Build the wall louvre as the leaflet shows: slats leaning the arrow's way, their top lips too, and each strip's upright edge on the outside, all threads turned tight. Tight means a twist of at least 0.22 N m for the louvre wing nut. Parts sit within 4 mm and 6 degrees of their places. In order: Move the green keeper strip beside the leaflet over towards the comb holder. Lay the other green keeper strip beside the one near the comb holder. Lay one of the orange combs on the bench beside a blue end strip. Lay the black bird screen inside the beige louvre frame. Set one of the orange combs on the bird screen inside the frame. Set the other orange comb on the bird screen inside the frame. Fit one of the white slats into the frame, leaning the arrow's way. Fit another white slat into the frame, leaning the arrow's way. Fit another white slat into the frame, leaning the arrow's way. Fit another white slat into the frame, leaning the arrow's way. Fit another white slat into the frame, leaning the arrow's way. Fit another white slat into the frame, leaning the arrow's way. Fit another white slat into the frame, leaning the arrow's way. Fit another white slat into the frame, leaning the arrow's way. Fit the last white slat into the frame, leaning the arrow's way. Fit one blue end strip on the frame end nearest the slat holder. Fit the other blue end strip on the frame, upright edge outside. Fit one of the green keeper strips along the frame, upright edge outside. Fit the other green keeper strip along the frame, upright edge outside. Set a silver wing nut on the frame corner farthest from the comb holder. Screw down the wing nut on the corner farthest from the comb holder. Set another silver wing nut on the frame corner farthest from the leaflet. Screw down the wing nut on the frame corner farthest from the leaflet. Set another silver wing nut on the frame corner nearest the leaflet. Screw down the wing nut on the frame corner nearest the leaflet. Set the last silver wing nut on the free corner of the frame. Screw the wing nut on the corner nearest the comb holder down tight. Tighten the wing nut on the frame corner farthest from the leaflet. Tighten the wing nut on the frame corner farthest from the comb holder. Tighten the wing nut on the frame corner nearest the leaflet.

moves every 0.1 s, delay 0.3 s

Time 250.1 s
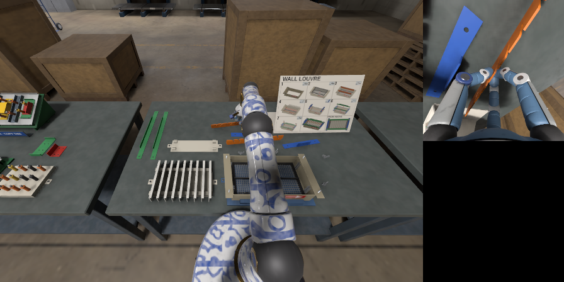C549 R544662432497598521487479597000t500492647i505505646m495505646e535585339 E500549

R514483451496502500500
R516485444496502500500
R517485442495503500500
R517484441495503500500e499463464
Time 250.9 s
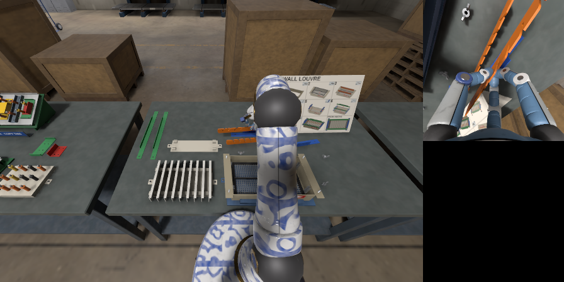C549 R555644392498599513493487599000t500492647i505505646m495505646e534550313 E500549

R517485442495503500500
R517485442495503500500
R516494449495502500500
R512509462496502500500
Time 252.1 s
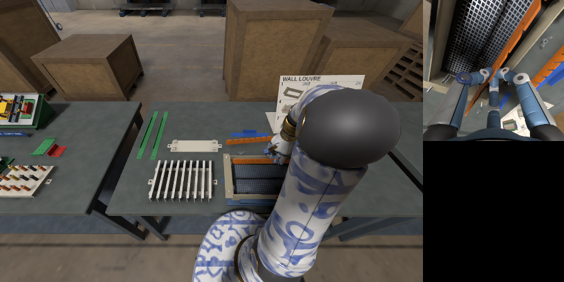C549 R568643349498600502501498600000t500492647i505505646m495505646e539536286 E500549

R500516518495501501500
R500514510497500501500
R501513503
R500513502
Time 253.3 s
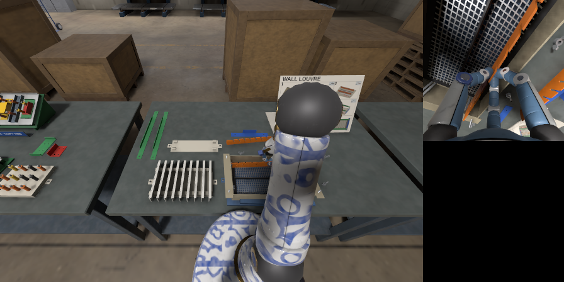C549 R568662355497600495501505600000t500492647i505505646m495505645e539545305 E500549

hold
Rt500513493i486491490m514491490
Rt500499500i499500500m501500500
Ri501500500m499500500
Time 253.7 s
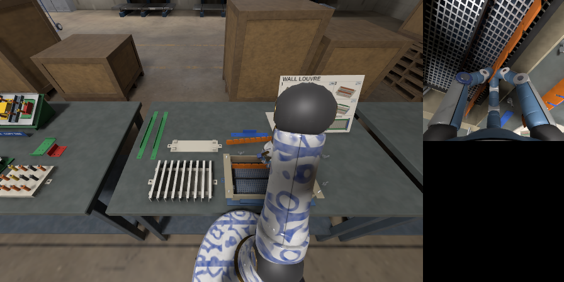C549 R568664355497600495501505600002t500490647i506506646m494506646e540546307 E500549

Rt500499500i501500500m499500500
Rt500499499i501500499m499500499
Rt500498499i502501499m498501499
Rt500494500i506502500m494502500
Rt500495500i507502501m493502501
Rt500497500m495501501
hold
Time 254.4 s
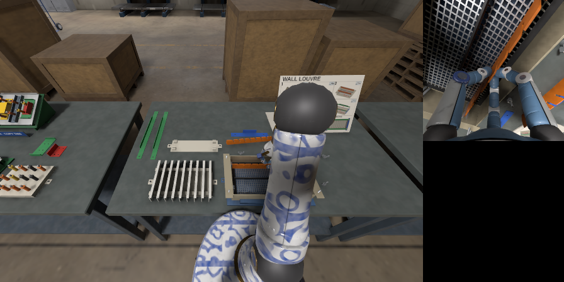C549 R568664355497600495501505600011t500485647i510507646m490507646e540546307 E500549

R501493500i501500500
R500480500
R500467500e494490482
R500460500
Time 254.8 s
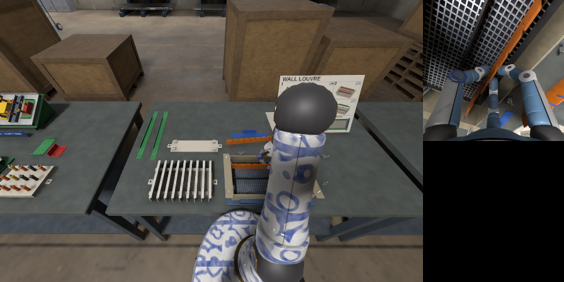C549 R568663355497600495501505600016t500484647i514508647m486508646e540545306 E500549

R492464512500499500500
R479474533501497499500
R468486549502495499500
R463495557502495499500
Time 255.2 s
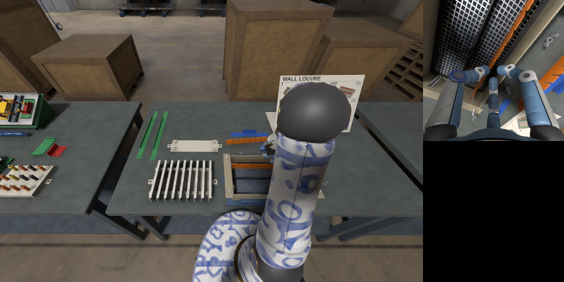C549 R565646359498600496500504600016t500484647i514508646m486508646e537541299 E500549

R464499555502495500500
R468501549502495500500
R474501538503496499500
R482501526
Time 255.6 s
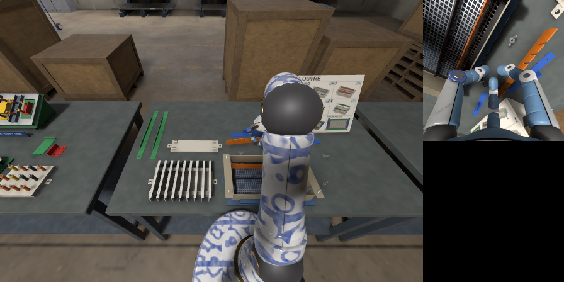C549 R551643382499600498493502600016t500484647i514508646m486508646e532548310 E500549

R491500515502498500500
hold
R500500501
hold
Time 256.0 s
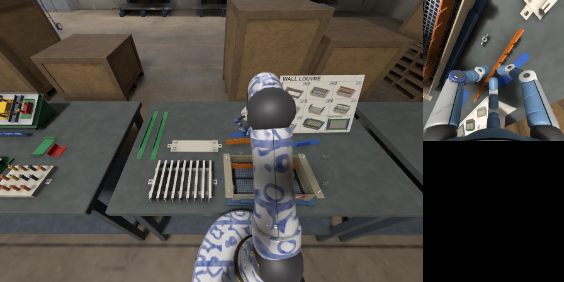C549 R544644392501600500489500599016t500484647i514508646m486508646e529554317 E500549

hold
R506512506t500495500i504502500m496503500
R511524512
R514532516499500501500
R513533515i502501500m498501500
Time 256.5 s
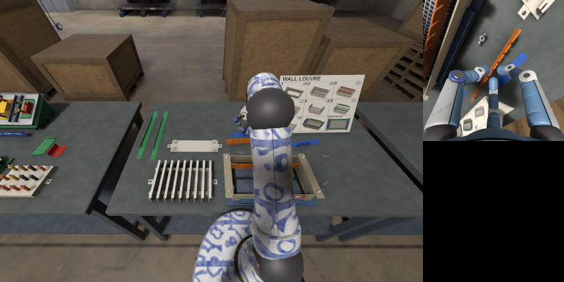C549 R544644393500600500489500599017t500484647i514508646m486508646e530555318 E500549

R509530510
R504525504
R500520500
R500515500
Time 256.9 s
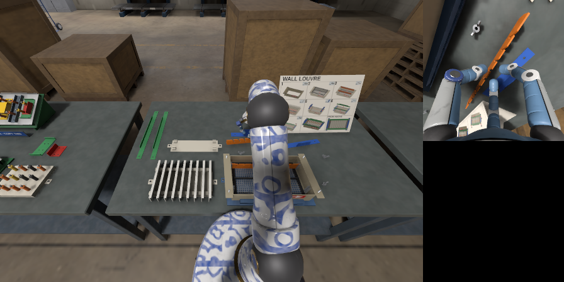C549 R550658399499600499489501599026t500479647i518510646m482511646e533564327 E500549

R500509500
hold
hold
hold
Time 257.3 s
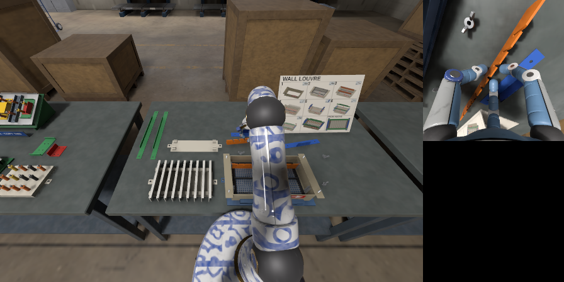C549 R550666399499600499489501599026t500479647i518510646m482511646e533567329 E500549

Rt500505500i496498500m504497500
hold
Rt500505500i496498500
Rt500505500i496498500m504498500
Rt500505500i496498500m504498500
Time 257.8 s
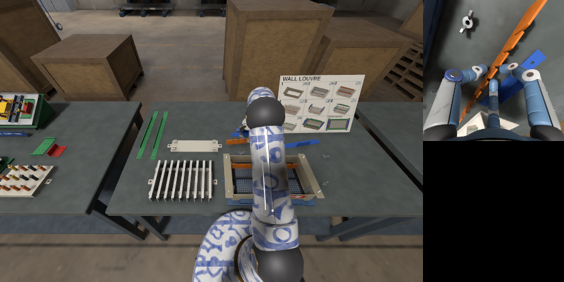C549 R550666399499600500489500599022t500481647i517510647m483510647e533567329 E500549

Rt500505500i496498500m504498500
Rt500505500i496497500m505497500
Rt500505500i496497500
Rt500500499i495497500m500499500
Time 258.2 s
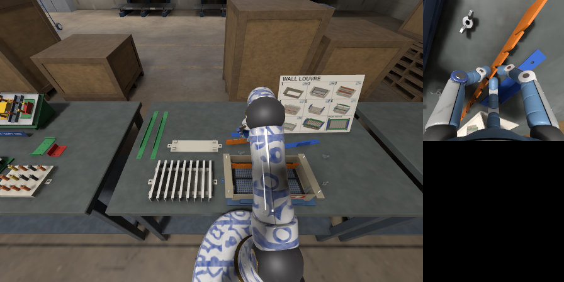C549 R550666399499600500489500599010t500488647i512507647m488507647e533567329 E500549

Rt500499499i495497499
Ri494496499
Rt500512495i490493493m512493493
Rt500521489i482488485m523487485
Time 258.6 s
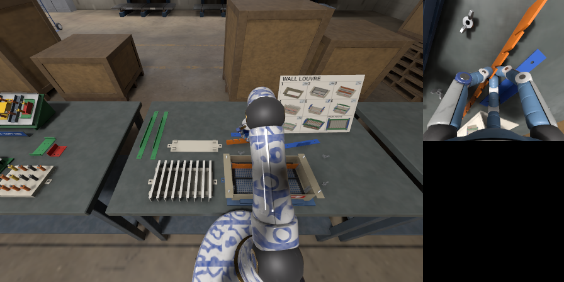C549 R550666399499600500489500599006t500488647i508505648m490506647e533567329 E500549

Rt500526484i476484478m528484478
R500493500t500524485
R500480500
R500470500e496489492
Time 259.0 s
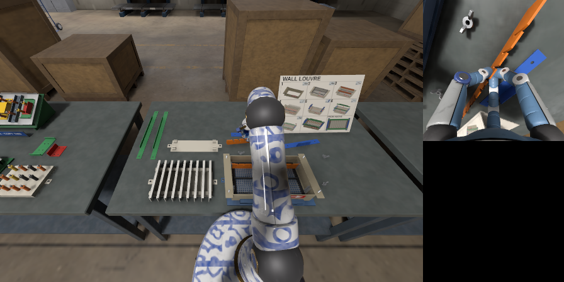C549 R550666399499600499489500599000t500491646i505505646m494505645e533567329 E500549

R500465499i475484478
R500459499
R501450499500501500500
R503450492500510500500
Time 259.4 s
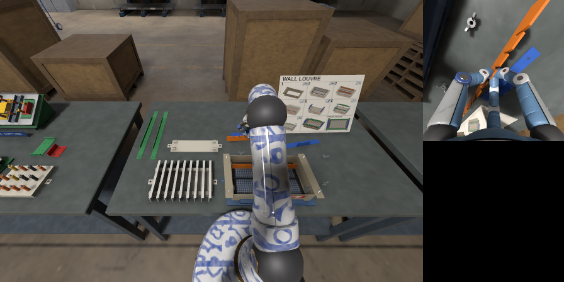C549 R550655399499600500489500599000t500492646i505505646m494505645e532563326 E500549

R507459481499524500500
R510475470499537501500
R512492463499546501500
R514502459498550501500
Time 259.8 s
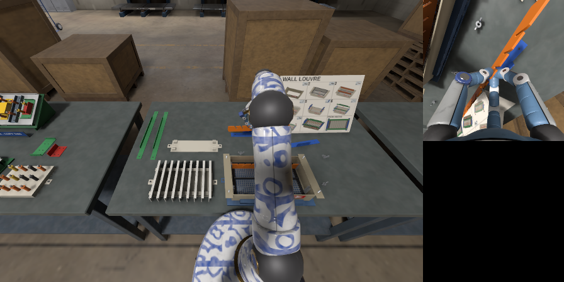C549 R552635395499600500506500600000t500492646i505505646m494505645e532555318 E500549

R514505459498551501500
R514506459498551501500e493486477
R514506459498551501500
R514505459498551501500
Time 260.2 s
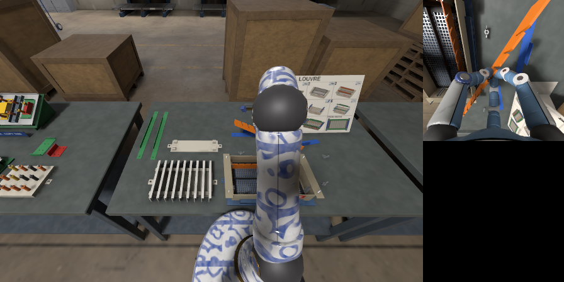C549 R557634381498600500564501577000t500492646i505505646m494505645e531546307 E500549

R514505459497551501500
R514505459497551501500
R514506459497551500500
R514506459497551501500
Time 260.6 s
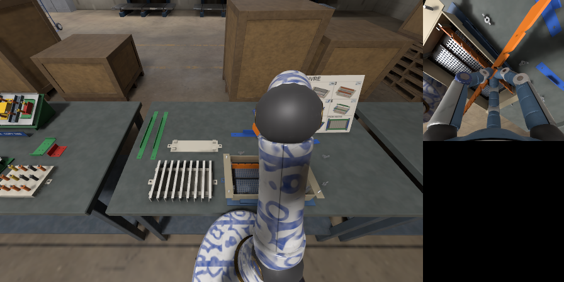C549 R563637363496600501599504511000t500492646i505505646m494505645e529540296 E500549

R514505459497551501500
R514505460497550501500e504493477
R513505462497548501500e506494477
R511504466496543501500
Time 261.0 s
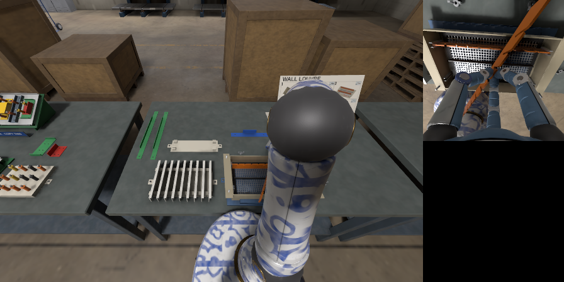C549 R569640344495600501578504438000t500492646i505505646m494505645e532536285 E500549

R510503472497535500500
R507502480498526500500
R504501487498517500500
R502500494499509500500
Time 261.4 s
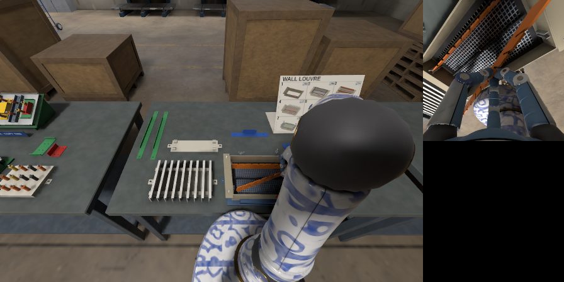C549 R574642329494600501521502402000t500492646i505505646m494505645e537533274 E500549

R501500498
hold
R500499500499500500500
hold
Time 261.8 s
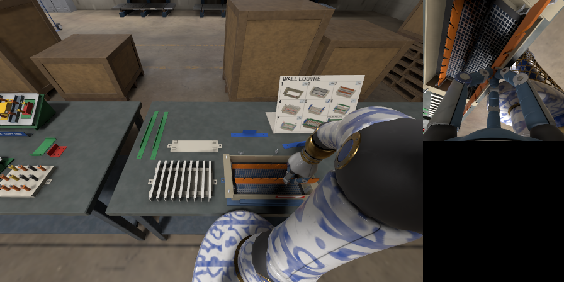C549 R575643324494600501499501400000t500492646i505505646m494505645e544533267 E500549

hold
hold
R499509500501499500500e490501511
R498518501502499500500e481502523
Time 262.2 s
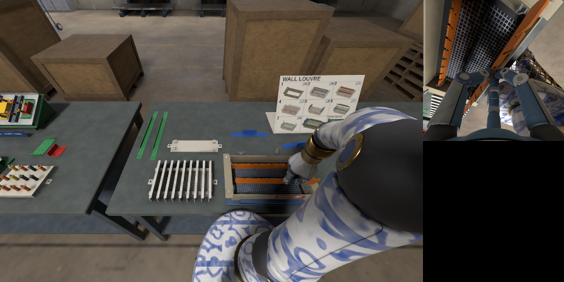C549 R575642324494600500499500400000t500492646i505505646m494505645e543532268 E500549

R499519501502500499500e483503525
R500514500e487504520
R501512499e491504517
R501513500e495505517
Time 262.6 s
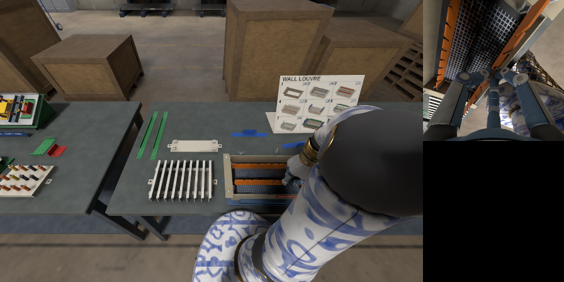C549 R575648324495600502500502400000t500492646i505505646m494505645e537533276 E500549

R500513500
R500513500
R500516500
R500518500
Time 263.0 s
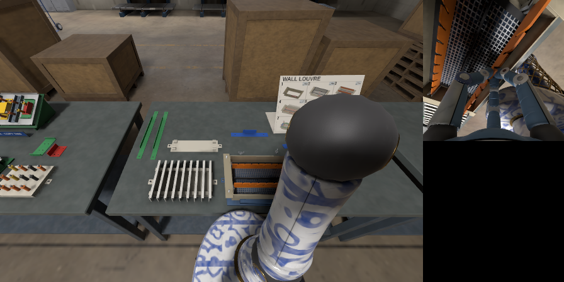C549 R575653324495600502499502400000t500492646i505505646m494505645e533535284 E500549

R501516500
R501513499
R500507500
R500502500
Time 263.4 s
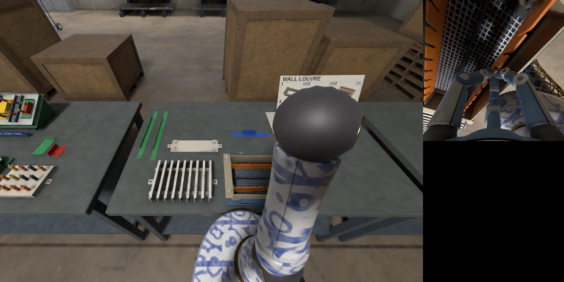C549 R575661324495600502499502400000t500492646i505505646m494505645e533538292 E500549

hold
hold
R500500500
hold
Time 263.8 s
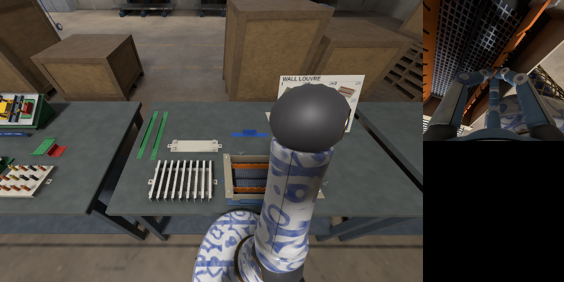C549 R575663324495600502499502400000t500492646i505505646m495505645e533539294 E500549

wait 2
Rt500514492i484489488m516490489
Rt500502499i497498499m503498499
Rt500499500i501500500m499500500
Rt500499500i502501500m498501500
Rt500499499i502501499m498501499
Rt500498499i502501499m498501499
Rt500495500i506502500m495502500
Rt500495500i507502500m494502501
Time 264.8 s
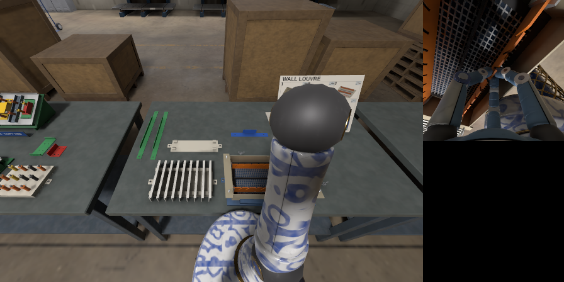C549 R575663324495600502499502400004t500489647i507506646m492506646e533539294 E500549

Ri505501501m496501502
Rt500499500m498500501
R500495500
R500484500
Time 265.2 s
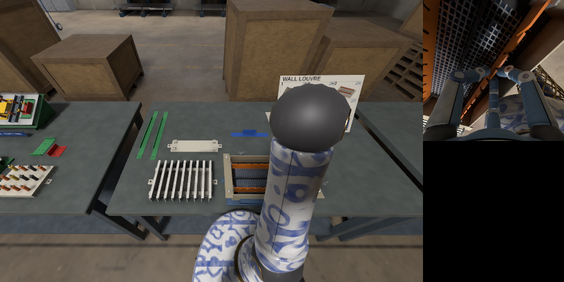C549 R575663324495600502499502400015t500484646i513508646m487508646e533539294 E500549

R499473500
R499465500
R492464500500498500500
R474472501499492499500e548492432
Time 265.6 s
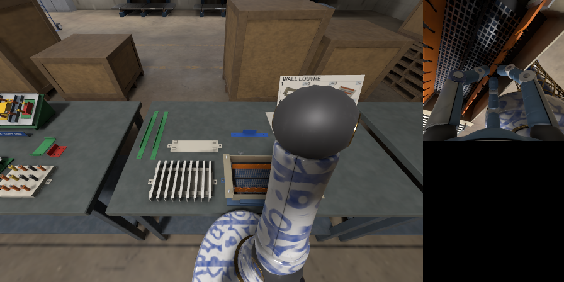C549 R575655324495600503499503400016t500484646i514508647m486508647e533536286 E500549

R458481503499486498500e551499443
R446490506500482497500e527502470
R436499507500480496500e504500495
R433502506500479497500
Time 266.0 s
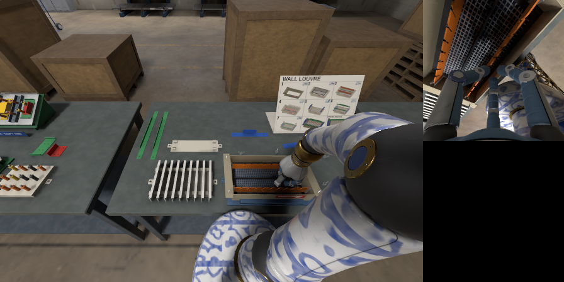C549 R562644326497600502514503401016t500484646i514508647m486508647e548533262 E500549

R434502505499478498500
R433503506499478497500
R432504506499479497500
R433503506498479498500
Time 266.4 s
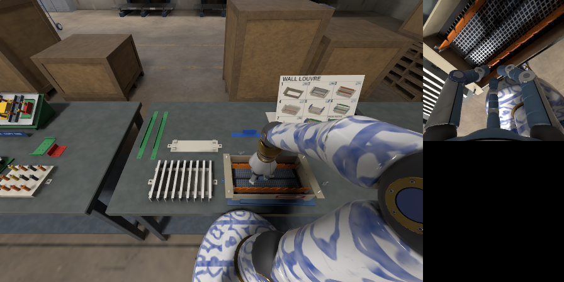C549 R537644328503600502541500409016t500484646i514508647m486508647e546533263 E500549

R433503506498478498500
R433504506498478498500e452507515
R433504506497479498500
R433503506497478498500
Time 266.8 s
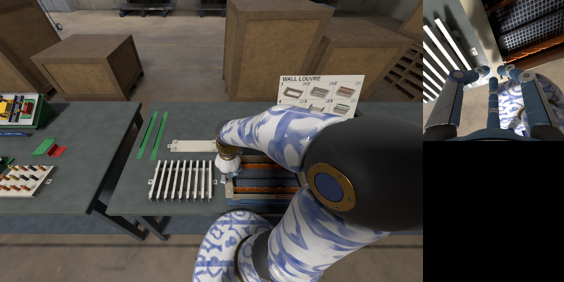C549 R509646331509600501568495427016t500484646i514508647m486508647e529533271 E500549

R434503506497478498500
R434503506497479498500
R433504506496479498500
R434504507496478498500
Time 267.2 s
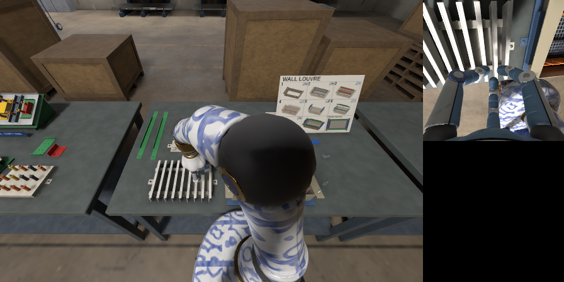C549 R481647333514599500587488453016t500484646i514508647m486508647e509539276 E500549

R436504507496479498500
R445504505497482498500
R455504504497486499500
R469503504498490500500
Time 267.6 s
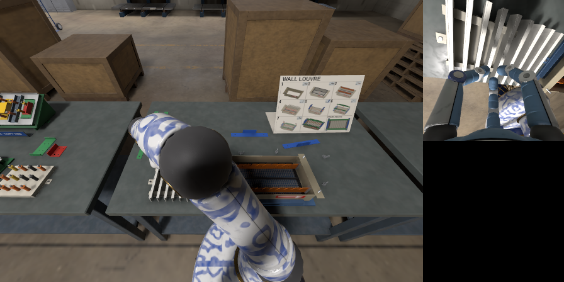C549 R453648336518598500597482483016t500484646i514508647m486508647e490550283 E500549

R482502503499494500500
R492501501499497500500
hold
hold
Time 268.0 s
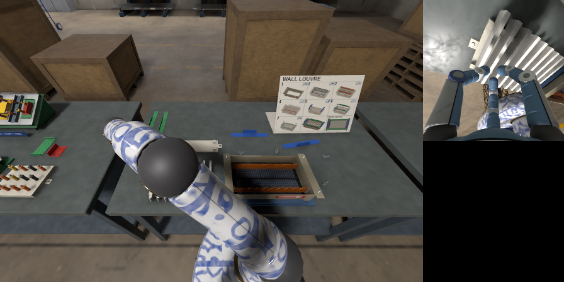C549 R438649338521598500598479499016t500484646i514508647m486508647e482558286 E500549

hold
R501510502t500496500i504502500m496502500
R501520504t500493500i507504500m493504500
R501524504i506503500
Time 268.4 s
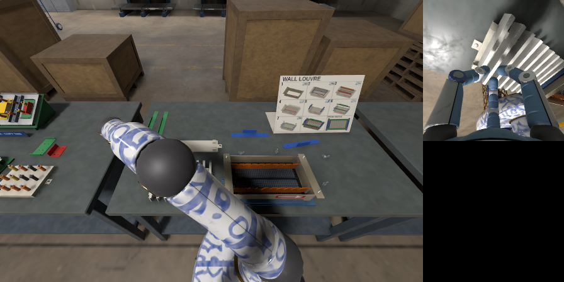C549 R438649338521598499598479500016t500484646i514508647m486508647e481559287 E500549

R501522503501501501500
R501519502
R501516500
R500513500
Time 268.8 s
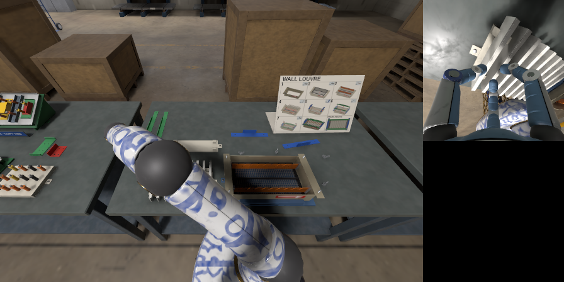C549 R438658339520598500598480499030t500477646i520511647m480511646e479562289 E500549

R500510500
R500506500
hold
hold
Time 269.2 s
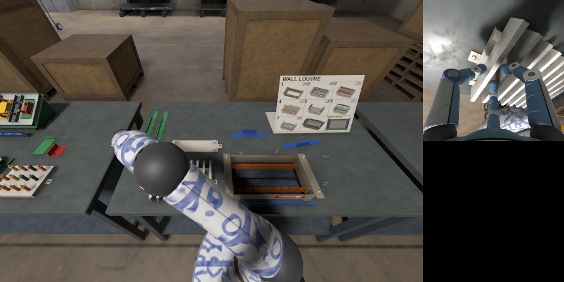C549 R438664340520598500598480499031t500477646i520511647m479512647e477564289 E500549

hold
R500500500500500501500t500504500i496498500m504498500
R500501500500500502500
R500501500500500503500t500504500i496498500m504498500
R499501500500500503500t500504500i495497500m504497500
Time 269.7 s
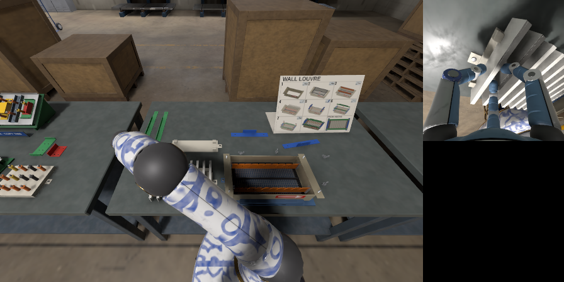C549 R438665339520598500598480499030t500477646i520511647m480512647e477565289 E500549

R499500500500500507500t500504500m504497500
R500501500500500510500t500504500i495497500m504497500
R501500500500499511500t500504500i495497500m505498500
R500500500500500511500t500504500i495497500m505498500
